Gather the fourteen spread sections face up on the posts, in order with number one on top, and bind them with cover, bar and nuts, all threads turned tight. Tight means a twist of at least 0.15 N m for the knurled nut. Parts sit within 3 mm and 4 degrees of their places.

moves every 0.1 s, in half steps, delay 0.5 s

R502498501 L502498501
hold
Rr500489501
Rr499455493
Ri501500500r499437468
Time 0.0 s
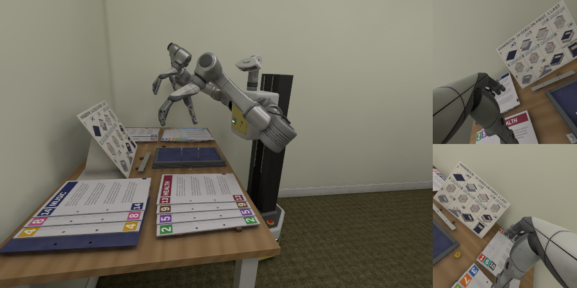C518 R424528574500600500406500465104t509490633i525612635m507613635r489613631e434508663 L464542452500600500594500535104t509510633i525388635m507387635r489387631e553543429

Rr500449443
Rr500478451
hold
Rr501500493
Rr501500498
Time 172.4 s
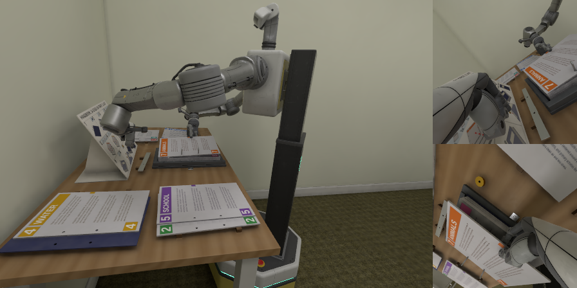C518 R467584537517513402495599513000t519550632i525566634m507565635r489546560e526552639 L411574463491593536522538410000t522453587i519448635m506453580r489457572e491506384

R503496500525500504500t498486502m500506500r500499506
R503498500525500504500t498489502i501503500m499505500r500499506
R502500501526500505500i501500501m499503501r500499506
R502502501526498505500
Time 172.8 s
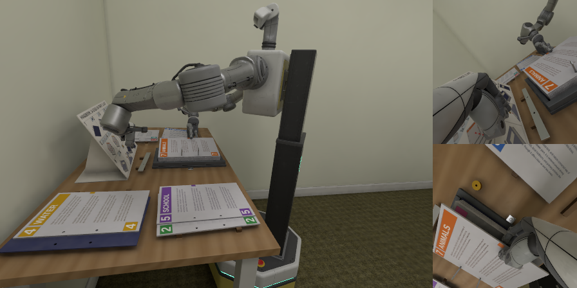C518 R467585537517531406495595530003t518548632i525568634m507567635r489546560e519545639 L411574463491593536522538410000t522453587i519448635m506453580r489457572e491506384

R502502501525498504500t500499500i500498500r500499503
R502500501523500503500t500499500m500499500
R502500504520500503500i500498500m500499500
R501500508516500502500m500498500
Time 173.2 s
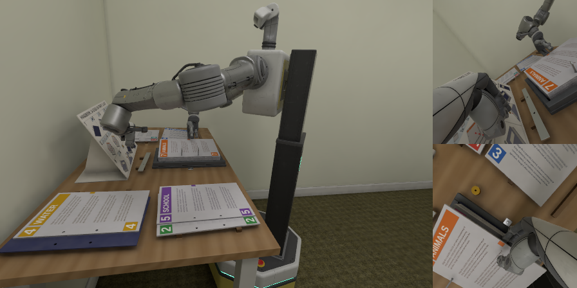C518 R467585537515548414492588548024t516534633i525575635m507574635r489545566e512539638 L412574463491593536522538410000t522453587i519448635m506453580r489457572e491506384

R501498511512500501500
R499496514512500501500
R499484514513498503500m501498499
R500462513513498503500
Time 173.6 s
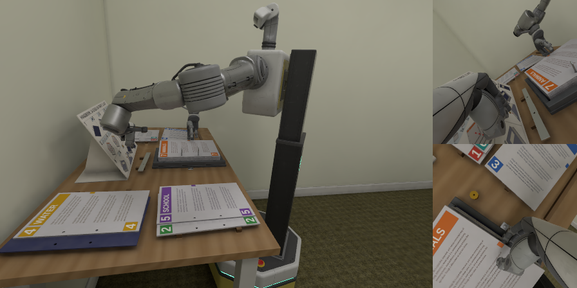C518 R466586538514564424489577563027t515532634i526574635m506574636r489543571e505533634 L411574463491593537522538410000t522453587i519448635m506453580r489457572e491506384

R501444516509500502500
R500430523504500501500i500499499m500498500
R501436531i500498499
R502456540498498499500i500498500
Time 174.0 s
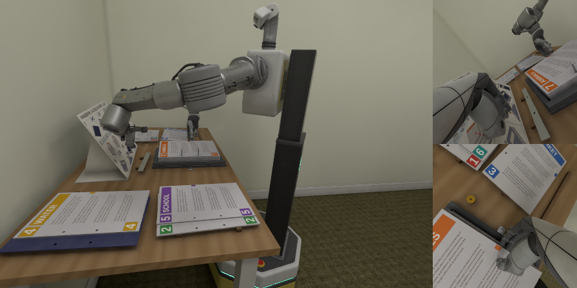C518 R466587540513571430488571570026t515531634i526573636m506574636r489543571e502529633 L411574463491593537522538410000t522453587i519448635m506453580r489457572e491506384

R503474532
R504488518
L503498500
hold
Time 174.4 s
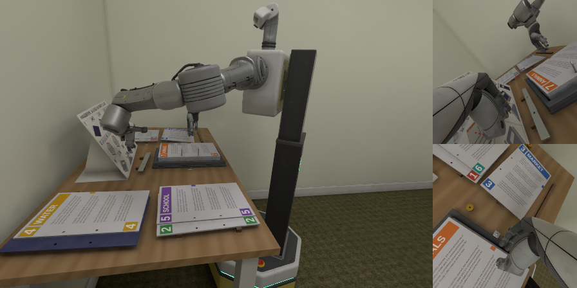C518 R465576544512576436487565575025t515531634i526572635m507571635r489543571e499521634 L411574463491593537522538410000t522453587i519448635m506453580r489457572e491506384

hold
hold
hold
hold
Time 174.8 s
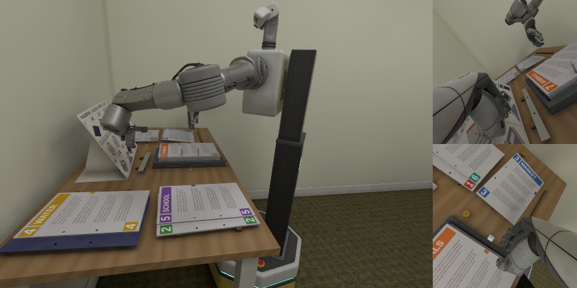C518 R465569551513576436487565575023t515531634i526570635m507570635r489543571e501517640 L412574463491593536522538410000t522453587i519448635m506453580r489457572e491506384

B501499503
B504497513
B507494527
B511491541
B514489553
B517487562
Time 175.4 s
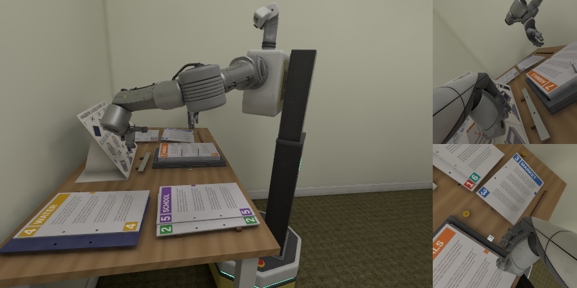C518 R465569550513576436487565575023t515531634i526570635m507570635r489543571e501517640 L412574463491593537522538410000t522453587i519448635m506453580r489457572e491506384

B519486569
B520486572
B520486572
B519486570
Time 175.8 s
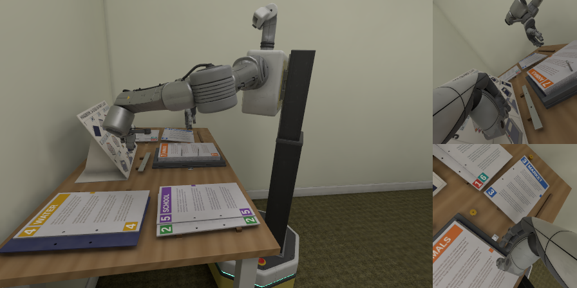C518 R462569546518576437481565573023t515531634i526570635m507570635r489543571e490517638 L415574455488593536529538412000t522453587i519448635m506453580r489457572e499506382

B517487564
B515488555
B512491544
B508494530
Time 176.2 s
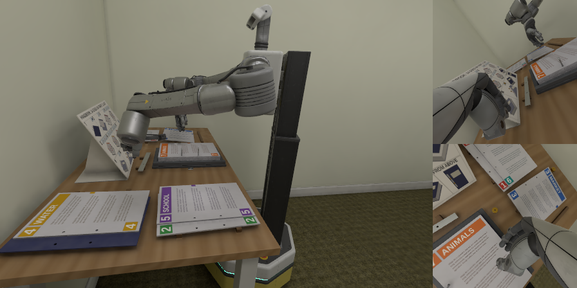C518 R453569532530576442467565568023t515531634i526570635m507570635r489543571e463517628 L425574434481593533546538420000t522453587i519448635m506453580r489457572e523506379

B504497516
hold
R503498502
hold
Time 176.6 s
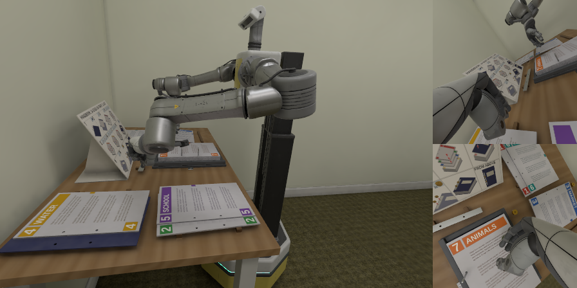C518 R448569518541576449454565560023t515531634i526570635m507570635r489543571e439517613 L440574416475593528561538430000t522453587i519448635m506453580r489457572e546506381

hold
R499500504 L499498507
R491500518500502500500 L489496527500502500500
R480500538502506501500 L477494553500504500500
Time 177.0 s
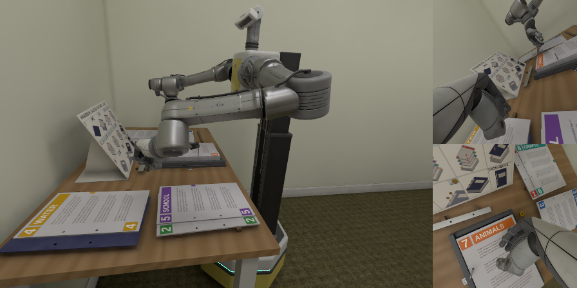C518 R447569513544576451451565557023t515531634i526570635m507570635r489543571e432517608 L445574411474593527565538434000t522453587i519448635m506453580r489457572e554506383

R467500555502508501500 L464492576500506500500
R458502566502510501500 L456490592500508503500e446514498
R455502571502512501500 L452490597500508503500e437514499
R453502570502510501500 L454492598502508501500e432520503
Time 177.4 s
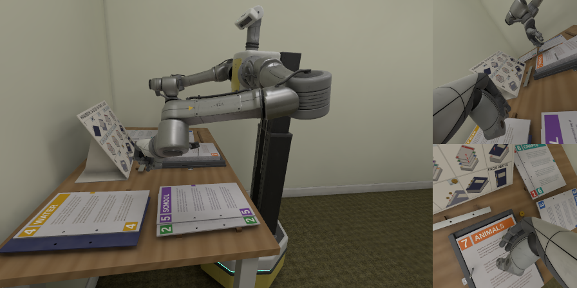C518 R447570513544576451451565557023t515531634i526570635m507570635r489543571e432517608 L445574411474593527565538434000t522453587i519448635m506453580r489457572e553506383

R453502570503510502500 L455494600502508501500e429524506
R453502570503510502500 L455494600500508503500e430526509
R452502572502510501500 L457494601502508504500
R452502572502510501500 L458494602502508504500
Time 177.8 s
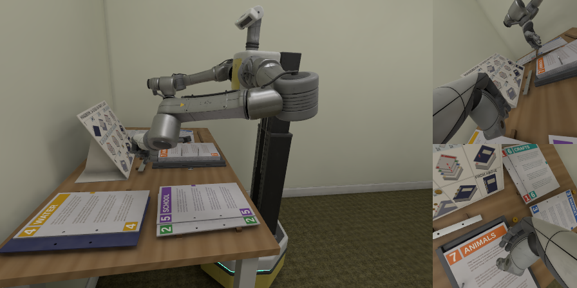C518 R440570524540577450454564561023t515531634i526570635m507570635r489543571e434515619 L437573426475593528562538431000t522453587i519448635m506453580r489457572e545507382

R450502570503510502500 L457496601500506503500
R450504570503510502500 L458498602502506501500
R452504569502510501500 L460498603502506501500
R452502569502510501500 L460500603500506503500
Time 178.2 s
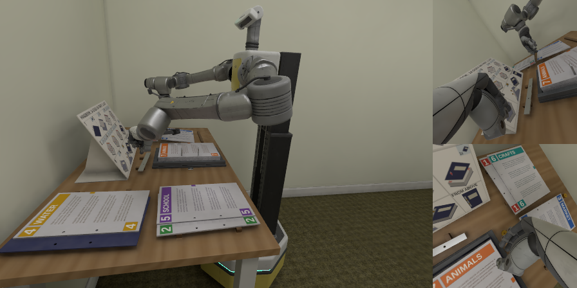C518 R429571539535578448458563566023t515531634i526570635m507570635r489543571e438512633 L427573447477592531557538427000t522453587i519448635m506453580r489457572e530511383

R450502570503510502500 L460500603500508503500
R452504569503510502500 L461502602502508501500
R450506567502510501500 L461502602502506501500
R449506569502510501500 L463504600500506503500
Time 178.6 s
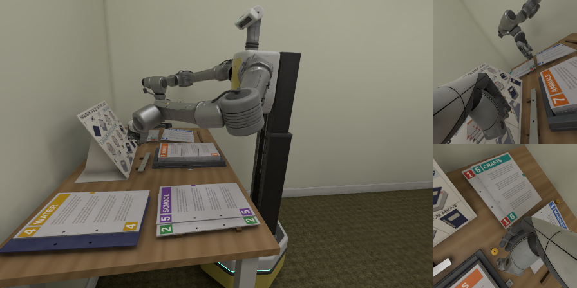C518 R417572554531579447463561570023t515531634i526570635m507570635r489543571e443509643 L417572469478592533552540425000t522453587i519448635m506453580r489457572e514521388

R450504567503510502500 L463504600500506503500
R451504566503510502500 L464506601502506501500
R451508566502508501500 L464508601502506501500
R450508567502508501500 L465508600500506503500
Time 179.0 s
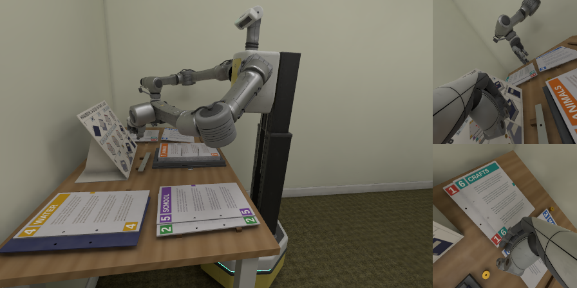C518 R406573569526580446467560573023t515531634i526570635m507570635r489543571e447507650 L408573491480591535548541422000t522453587i519448635m506453580r489457572e498533399

R450508565503508502500 L465510600500506503500
R451510563503510502500 L465512600503506502500
R451512563503510502500 L467514598503506502500
R451516563503508502500 L468516597502506501500
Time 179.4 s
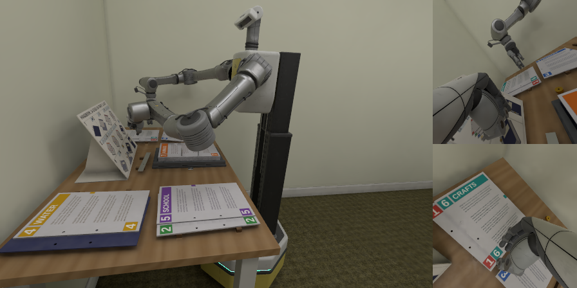C518 R396574582522581445472559576023t515531634i526570635m507570635r489543571e450505654 L401574511481591536544541420000t522453587i519448635m506453580r489457572e483541415

R449520562503508502500 L468520599502506501500
R452524559503508502500 L468524597500504503500
R458530551503506502500 L471532592500504503500
R464534543502506501500 L474540586502504501500
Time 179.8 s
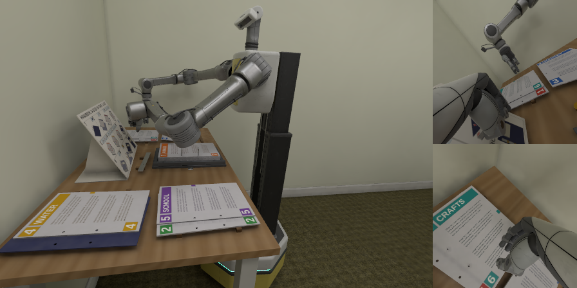C518 R383577599519581445477558578023t515531634i526570635m507570635r489543571e451506655 L392577536482591538539542418000t522453587i519448635m506453580r489457572e470545433

R475534529 L481544564502502501500
R485530516 L489540540
R495518506503502502500 L495524516500500503500
hold
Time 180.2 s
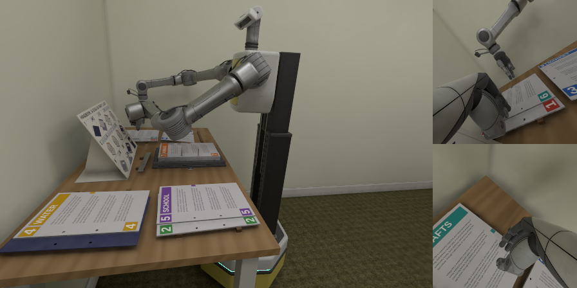C518 R372581611516582445481557580023t515531634i526570635m507570635r489543571e449508652 L385581556484590540535543417000t522453587i519448635m506453580r489457572e460544453

hold
hold
hold
hold
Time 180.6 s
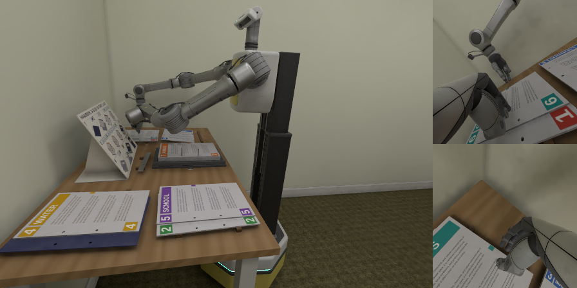C518 R365590621514582445484557580023t515531634i526570635m507570635r489543571e446512646 L379591573485590541532543416000t522453587i519448635m506453580r489457572e456544471

hold
hold
hold
R502496497
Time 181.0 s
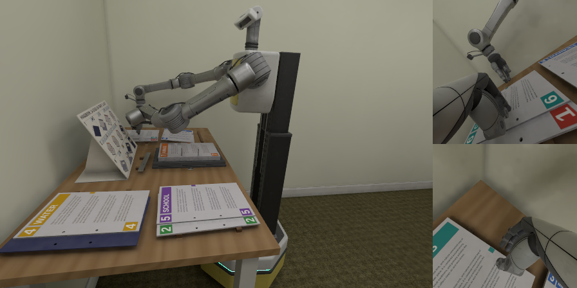C518 R364590621513583445484556581023t515531634i526570635m507570635r489543571e446512646 L379592574484590541532544416000t522453587i519448635m506453580r489457572e456544472

R502496494 L504496495
R503496492 L505496494
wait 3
R502514497 L502504497
R505530494 L504512495
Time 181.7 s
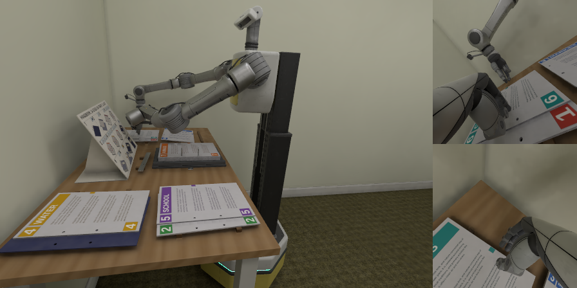C518 R364590621513583445484556581023t515531634i526570635m507570635r489543571e446512646 L379592574484590541532544416000t522453587i519448635m506453580r489457572e456544472

R505536491 L504518495
R505532491 L504518498
R505518487 L504516498
R508504481499500502500 L504514498
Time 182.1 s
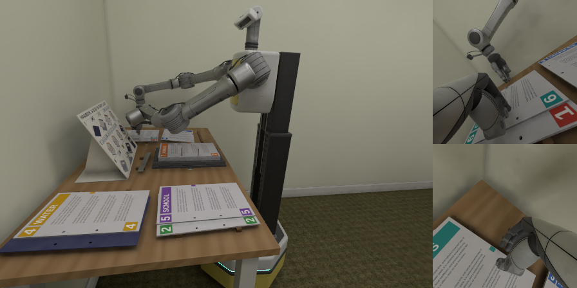C518 R364590620513583445484556581023t515531634i526570635m507570635r489543571e446512646 L379592573484590541532544416000t522453587i519448635m506453580r489457572e456544471

R506496482494500501500
R505492491491500498500 Li499500500
R502490494487500497500
R502486497482500496500m499499500 L504506498
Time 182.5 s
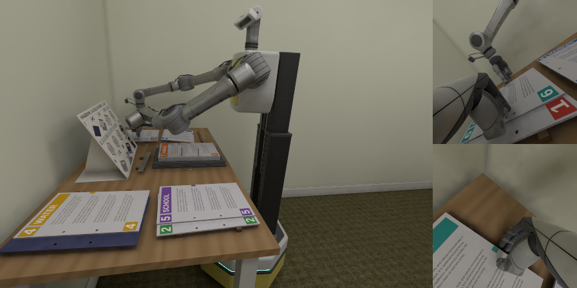C518 R365598619513583445484556581023t515531634i526570635m507570635r489543571e445516643 L379596573484590541532544416000t522453587i519448635m506453580r489457572e457545472

R502486497480500497500
R502486497480500497500i500497499
R502488497480500497500
R502490497480500497500i499496499m500498499
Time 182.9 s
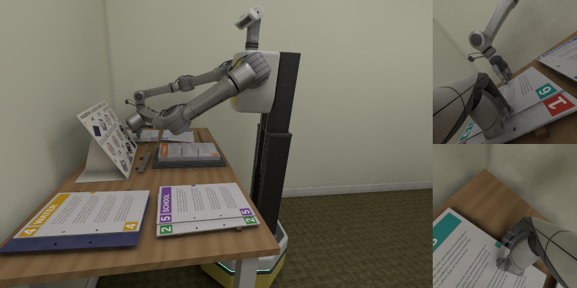C518 R365598616513581443484559579024t515531634i526571636m507571635r489543571e445517643 L379597573484590541532544416000t522453587i519448635m506453580r489457572e458546473

R502492494482500496500
R503490490485500496500i499499500
R504488488487500497500t501504500m500499500
R506484489488500499500i501500500 L504506498
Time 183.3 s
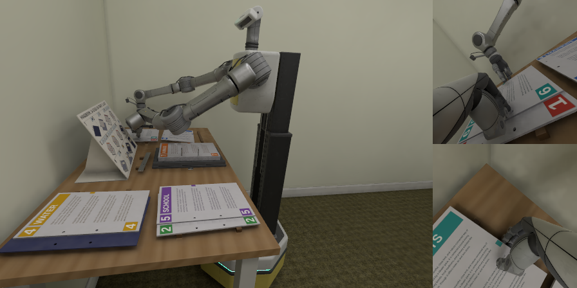C518 R366596615515571432486570570025t515531634i526572636m506572636r489543571e446519644 L379597573484590541532544416000t522453587i519448635m506453580r489457572e458546473

R505478491491500498500i500499500m500499500 L504486498
R503474492494500498500t500503501i500499500 L506462492
R505470491496500499500t500503501 L512436474500498500500
R507468491496500502500t501504500 L520428452500496500500
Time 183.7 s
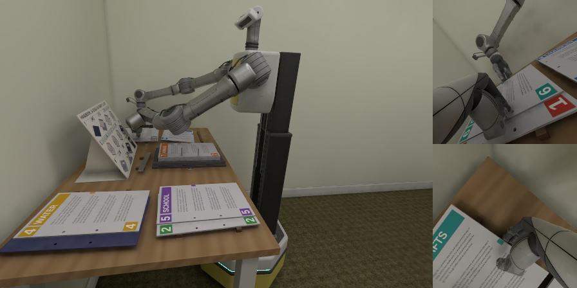C518 R366594614517561423488579560024t515531634i525571635m506571635r489543571e446521642 L379596573484590542532544416000t522453587i519448635m506453580r489457572e458546473

R507468491497500500500t501506500 L530438429500494500500
R506470492496500499500t501505500 L536452414498494499500
R505470491496500499500t501505500 L538464406498492499500e531500408
R505472491496500499500i500498500 L537472404500492497500
